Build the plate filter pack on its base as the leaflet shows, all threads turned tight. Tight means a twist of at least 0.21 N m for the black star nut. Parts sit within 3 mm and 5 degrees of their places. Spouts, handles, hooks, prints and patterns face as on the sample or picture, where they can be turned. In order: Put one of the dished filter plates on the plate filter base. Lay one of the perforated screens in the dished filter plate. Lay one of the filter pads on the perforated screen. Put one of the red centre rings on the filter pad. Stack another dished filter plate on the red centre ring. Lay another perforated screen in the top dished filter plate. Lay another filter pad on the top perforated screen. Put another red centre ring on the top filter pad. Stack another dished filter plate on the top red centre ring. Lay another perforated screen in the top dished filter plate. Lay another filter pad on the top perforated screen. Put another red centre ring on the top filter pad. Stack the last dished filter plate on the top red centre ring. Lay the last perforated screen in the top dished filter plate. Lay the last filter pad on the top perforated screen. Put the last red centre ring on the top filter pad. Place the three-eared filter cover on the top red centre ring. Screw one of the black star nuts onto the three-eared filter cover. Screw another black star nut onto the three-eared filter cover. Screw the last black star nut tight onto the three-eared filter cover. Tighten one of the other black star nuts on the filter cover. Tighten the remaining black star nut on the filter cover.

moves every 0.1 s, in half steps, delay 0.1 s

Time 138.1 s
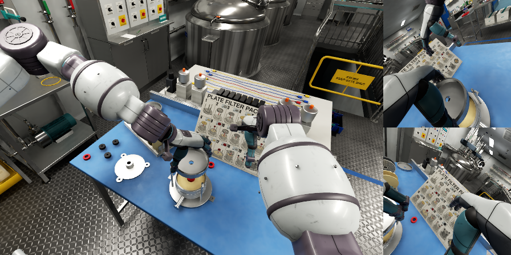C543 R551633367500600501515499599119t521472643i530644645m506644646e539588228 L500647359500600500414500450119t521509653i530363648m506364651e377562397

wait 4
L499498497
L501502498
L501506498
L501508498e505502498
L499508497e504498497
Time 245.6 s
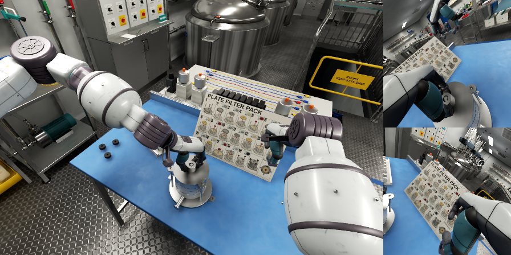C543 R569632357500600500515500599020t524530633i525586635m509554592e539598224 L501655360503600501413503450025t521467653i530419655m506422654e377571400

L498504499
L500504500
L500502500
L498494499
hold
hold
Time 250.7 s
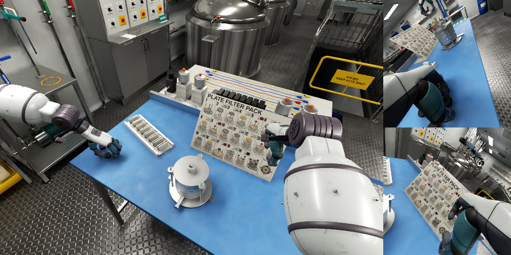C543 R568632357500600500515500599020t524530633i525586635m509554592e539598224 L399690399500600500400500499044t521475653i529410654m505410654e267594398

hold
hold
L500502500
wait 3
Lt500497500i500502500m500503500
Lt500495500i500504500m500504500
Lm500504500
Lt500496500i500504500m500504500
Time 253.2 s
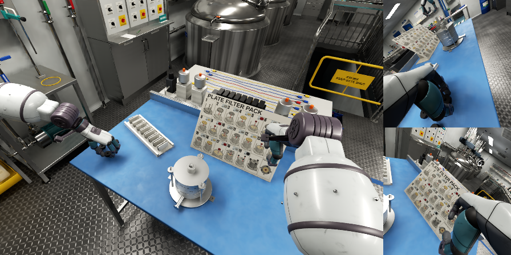C543 R568632358500600500515500599020t524530633i525586635m509554592e539598224 L401686398500600500400500495023t522464653i530421654m506421655e267593398

L589424459500460500500t501488497i500507498m500505498e579470538
L595428455500458500500t501487497i500508498e602470543
L598434454500456500500t501486497i500509498e617468543
L600432453501456498500t501486496m500505498e635464539
L601436451501456498500e646460533
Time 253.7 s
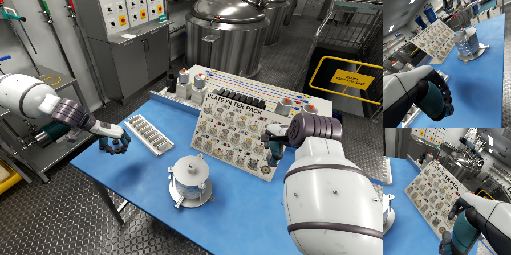C543 R569632357500600500515500599020t524530633i525586635m509554592e539598224 L422667388500600499407499462022t522464653i530421654m506421654e288586407

L600446449500458500500e659464526
L606442451502458501500e667458514
L607450449502458501500e673458501
L608454448502456501500e674454489
L608462448500458500500e672460475
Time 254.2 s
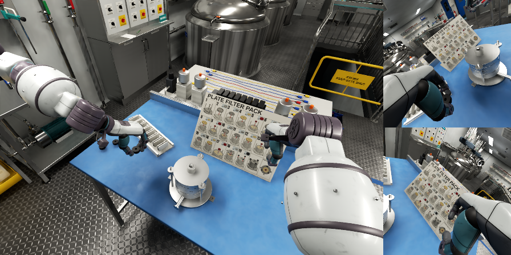C543 R568632357500600500515500599020t524530633i525586635m509554592e539598224 L448652376500600499427500431022t522464653i530421655m506421654e327576412

L610462447501458498500e672466461
L609476449502458501500e667480454
L605488449502460501500e657488447
L586504460502468501500e626500452
L557512474501480498500e581506466
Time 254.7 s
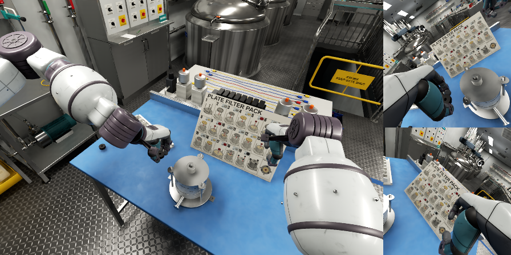C543 R568632357500600500515500599020t524530633i525586635m509554592e539598224 L475645363500600499457499410022t522464653i530421655m506421654e369570403

L526518488501490498500
L506518496501496498500
L499514502
hold
L500502500
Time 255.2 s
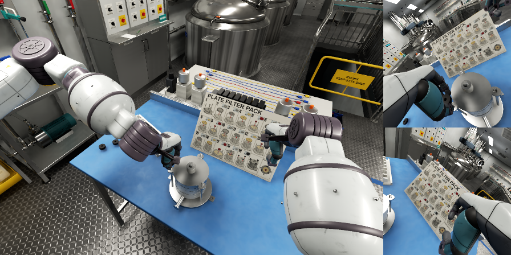C543 R568632357500600500515500599020t524530633i525586635m509554592e539598224 L483649360500600500467500406022t522464653i530421655m506421654e380572398

hold
hold
hold
L500500500
L501504498
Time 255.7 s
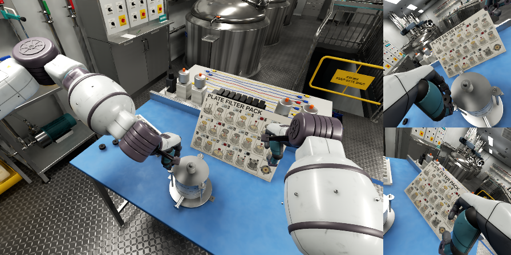C543 R568632357500600500515500599020t524530633i525586635m509554592e539598224 L483649360500600500466500406022t522464653i530421655m506421654e380572398

L500508496
L500512496
L500512496
L499512497
L500510500
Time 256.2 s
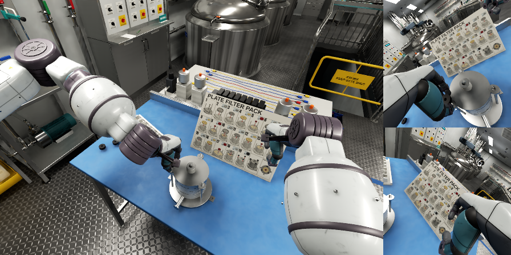C543 R568632357500600500515500599020t524530633i525586635m509554592e539598224 L483651359500600500466500406022t522464653i530421655m506421654e381573398

L500510500
L500512500
L500514500
L500514500
L500512500
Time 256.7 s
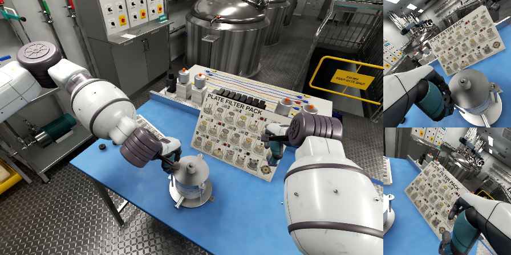C543 R568632357500600500515500599020t524530633i525586635m509554592e539598224 L483654359500600500466500406022t522464653i530421655m506421654e382575399

L500510500
L500500500
hold
Lt502487497i499509497
hold
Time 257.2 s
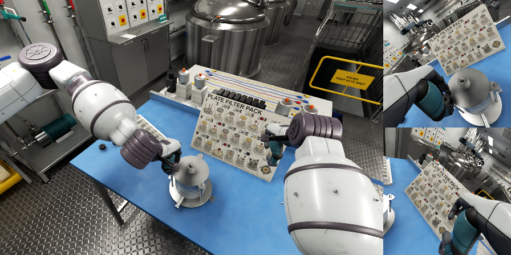C543 R568632357500600500515500599020t524530633i525586635m509554592e539598224 L483655359500600500466500406022t522464653i530421655m506421654e382576399

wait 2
L500500504t502488497i499508498
L501500507t501495499i500503499m500502499
L501500512t499500500i500499500m500499500
L501500516t499500500
L501500521i500498500m500498500
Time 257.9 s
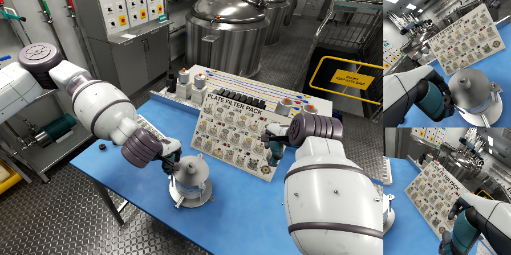C543 R568632357500600500515500599020t524530633i525586635m509554592e539598224 L483655360500600500466500406026t522468654i530421654m505422654e381576399

L499502524t500498499i500498500m500498500
L487502531t499496499i500497500m500497500
L477502542t498496498i500494500m500494500
L485502550t497497498i500491500m500491500e466496515
L506502552t498495498i500492500m500491500
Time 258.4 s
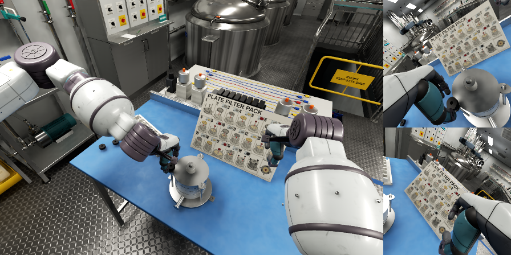C543 R568632357500600500515500599020t524530633i525586635m509554592e539598224 L480655365500600500466500406042t521479654i530416654m505416654e377576401

L530500535t501495499m500494501
L545500513t503495499
L548500488t505496500
L542500469t509499501
L520504454t510506502e536496482
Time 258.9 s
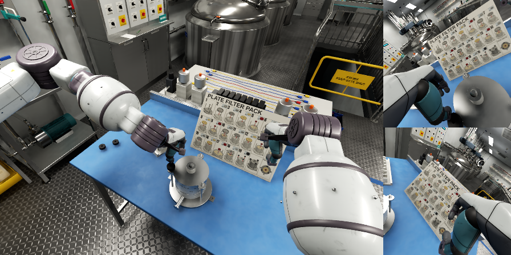C543 R568632358500600500515500599020t524530633i525586635m509554592e539598224 L487655371500600500466500406035t516465650i530409654m505408655e378577401

L498506450t508513503
L470506461t503517503
L454502480t497518503
L451500510t495513501
L458500531t493507501
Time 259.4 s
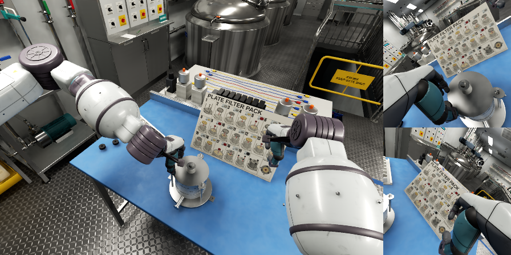C543 R569632357500600500515500599020t524530633i525586635m509554592e539598224 L484655363500600500466500406050t529479654i530409654m505409655e381577399

L482502542t493501500e466496515
L506502543t494496500e480496508
L530500530t496493499e506496496
L543500512t500491499
L547498490t505489500
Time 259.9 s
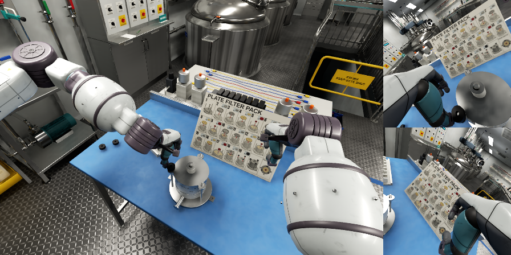C543 R568632357500600500515500599020t524530633i525586635m509554592e539598224 L482656371500600500466500406055t512485653i530409654m505409655e375576402

L543500472t512490501
L524502456t513495501
L503504448t513504502
L475504455t512514503e504496497
L455506474t507521504e483494507
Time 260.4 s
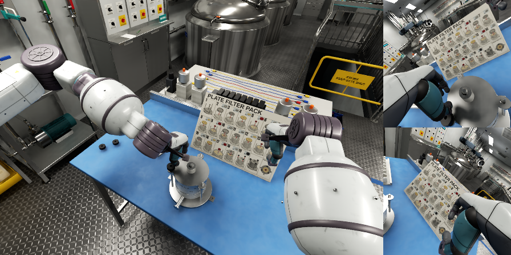C543 R569633358500600500515500599020t524530633i525586635m509554592e539598224 L489655366500600500466500406027t525457650i530409654m505409655e382577399

L448504502t499524504e465494517
L453504528t496518502e460498518
L478502545t490508500
L502502546t490500499
L529502532t492493499
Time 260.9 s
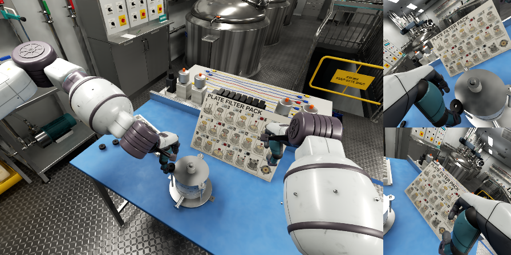C543 R568632357500600500515500599020t524530633i525586635m509554592e539598224 L480655368501600500466500406062t527491654i530409654m505409655e375576402

L544500515t496487499
L548500492t502484500
L544500474t511482501e544500479
L529500458t515483501e542496478
L511500450t522489502e530494484
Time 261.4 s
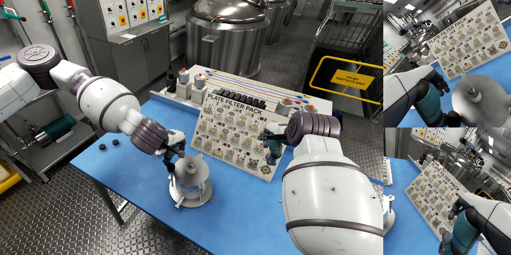C543 R567632358500600500515500599020t524530633i525586635m509554592e539598224 L486656370500600500465500406044t500473650i530409654m505409655e379578401

L487504454t522502503
L467506468t519515506
L455508492t516527507
L456510512t509535508
L473512524t501541508e474500512
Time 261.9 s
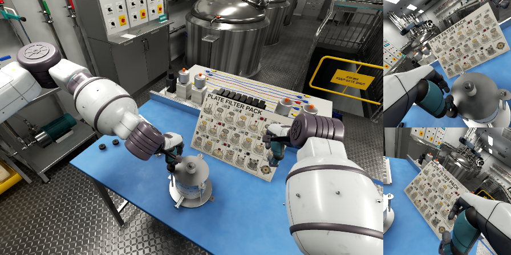C543 R569632357500600500515500599020t524530633i525586635m509554592e539598224 L483654366501600500466501406017t536447646i530409654m505409655e379576401

L495512529t494545508
L521514517t490547506
L538516500t489543503
L543516476t488538500
L534514457t492534499
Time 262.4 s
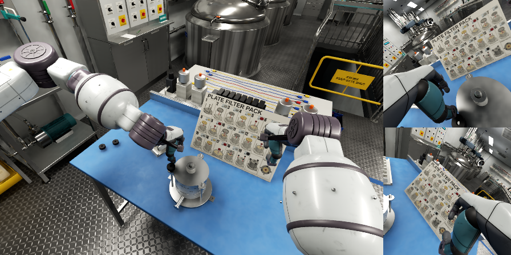C543 R568632358500600500515500599020t524530633i525586635m509554592e539598224 L486654374501600499468499405044t527473654i530409654m505409655e376577402

L513514442t494533498e538498481
L488512437t493532498
L465504458t489520497
L456496481t498486501
L462500486t501476502
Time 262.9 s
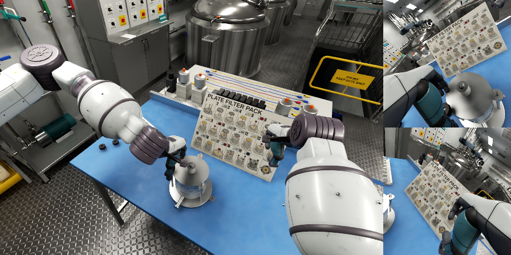C543 R569632356500600500515499599020t524530633i525586635m509554592e539598224 L486656363500600500467500406075t519505652i530409654m505409655e382577399

L477502478t502474501
L492502480t502484500
hold
hold
L500500500
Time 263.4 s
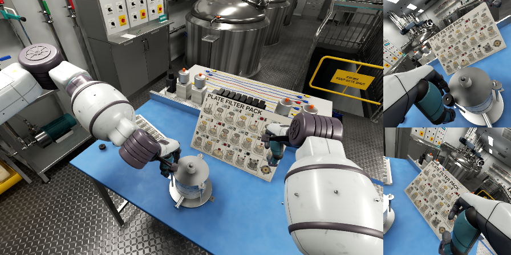C543 R569632357500600500515500599020t524530633i525586635m509554592e539598224 L481656359500600500466500406047t521476654i530409654m505409655e380577400

hold
L503502504
L508502511
L501500521
L482500533e469494514
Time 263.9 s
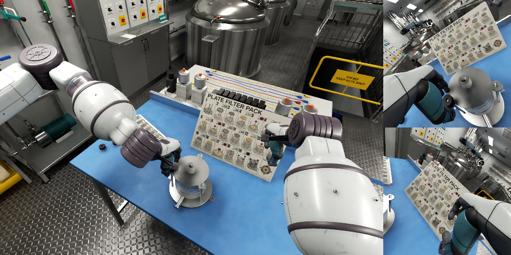C543 R568632357500600500515500599020t524530633i525586635m509554592e539598224 L482656361500600500466500406046t521476654i530409654m505409655e380577400

L476500544e461494517
L493500552t500498499e469498514
L520500545e494506504
L546502529t501497499e519508494
L559498502e540500482
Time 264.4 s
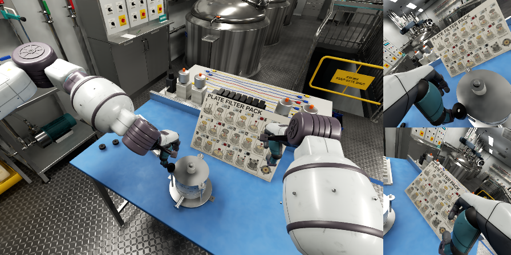C543 R568632358500600500515500599020t524530633i525586635m509554592e539598224 L481656371500600500466500406048t518477653i530409654m505409655e374577402

L555502473t507497500
L538500449t510503501
L510504438t509509502
L478504445t504512503
L452502466t500509502e486494506
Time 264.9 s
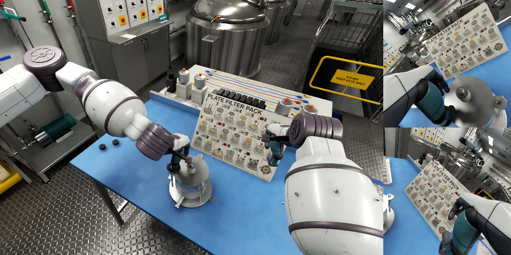C543 R569632357500600500515500599020t524530633i525586635m509554592e539598224 L490656364500600500466500406043t525472653i530409654m505409655e384578398

L444500497t498503501e466488515
L449500527t497499500e455492520
L470500543t497498499e457498519
L495500551e468504516
L523500544t499497499e494504504
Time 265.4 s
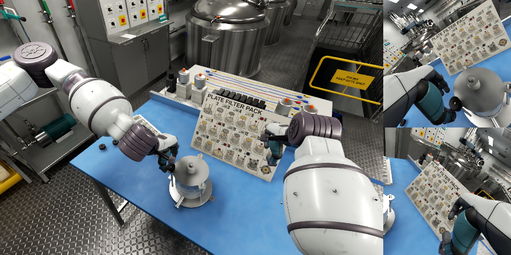C543 R568632357500600500515500599020t524530633i525586635m509554592e539598224 L479656367501600500466500406048t521478654i530409654m505409655e376576402

L546502529t500496500e519508494
L556498503t502495500e540500482
L555498473t507496500
L538502449t510501501
L513504437t509508502
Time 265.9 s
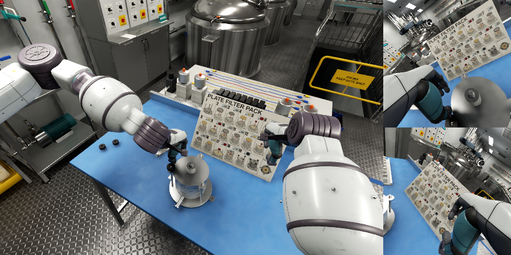C543 R568632358500600500515500599020t524530633i525586635m509554592e539598224 L489656370500600500466500406035t518464651i530409654m505409655e379577400

L480506446t505513502
L454502467t500512501e486494506
L443500499t497504500e463490517
L448500526t496500500e451494523
L468502542e457498519
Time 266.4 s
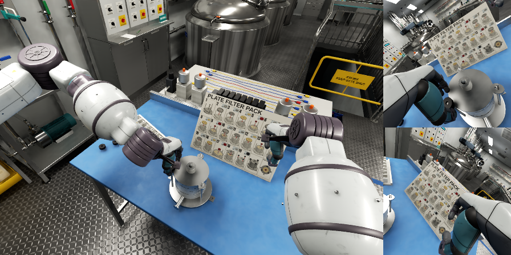C543 R568632357500600500515500599020t524530633i525586635m509554592e539598224 L482656362501600500466501406048t524477653i530409654m505409655e381577399

L498500550t498497500e472500513
L524500543e494504504
L545500526e519508494
L556498503t503497500e540500482
L556500476t508497500
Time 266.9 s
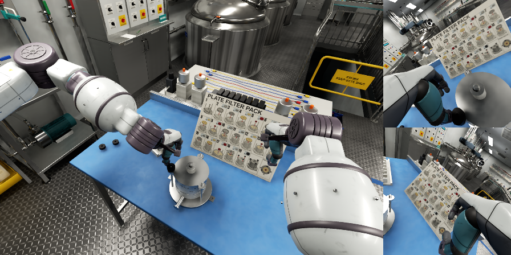C543 R568632358500600500515500599020t524530633i525586635m509554592e539598224 L484656372500600500466500406045t513475653i530409654m505409655e375577402

L540502450t511502501
L513504437t510508502
L478504445t505512502
L452502466t500510501
L450500485t497503500e478488509
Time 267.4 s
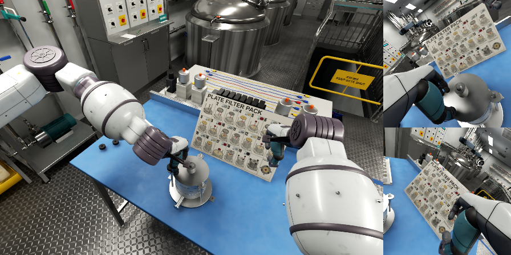C543 R569632357500600500515500599020t524530633i525586635m509554592e539598224 L488656362500600500466500406045t525474653i530409654m505409655e384578398

L465500485t496500500e487490505
L485500484
hold
L503500495
hold
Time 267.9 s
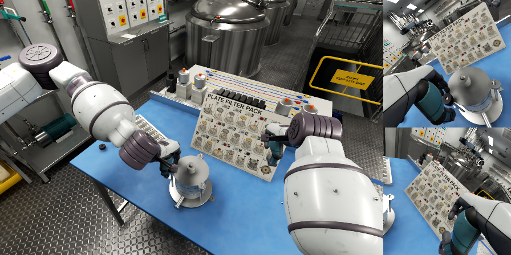C543 R569632357500600500515500599020t524530633i525586635m509554592e539598224 L482656359501600500466500406046t522476653i530409654m505409655e381577399

hold
hold
hold
Re502514501 L500484500e497500505
L496466503e490488502
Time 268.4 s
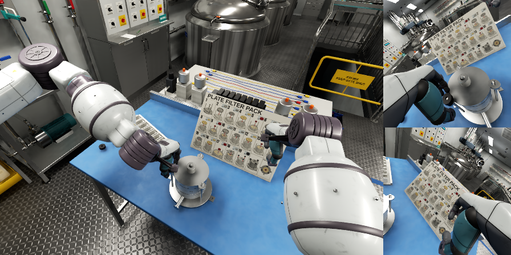C543 R568632357500600500515500599020t524530633i525586635m509554592e539598224 L481656359500600500466500406046t522476653i530409654m505409655e381576399

L476452517
L455446538
L428478556
L416506568e399502538
L411528574e390512538
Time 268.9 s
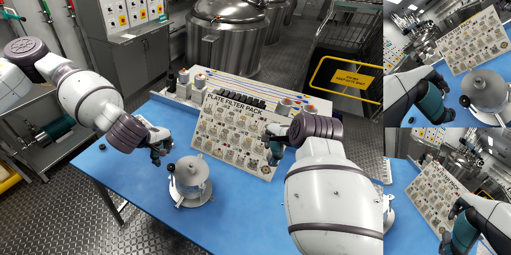C543 R568632357500600500515500599020t524530633i525586635m509554592e539599224 L471647367501600500466501406046t522476653i530409654m505409655e370573403

L413534574e390516534
L412538571e390526529
L415536570e391522523
L411546570e388528519
L414538572e390520511
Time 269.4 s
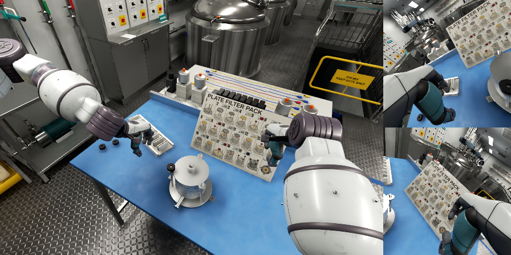C543 R568632357500600500515500599020t524530633i525586635m509554592e539599224 L449657384500600500466500406046t522476653i530409654m505409655e342578411

L413542569e390524507
Re500504500 L415542570e388528501
L415540570e389528495
L415538570e387524490
L413540569e390526484
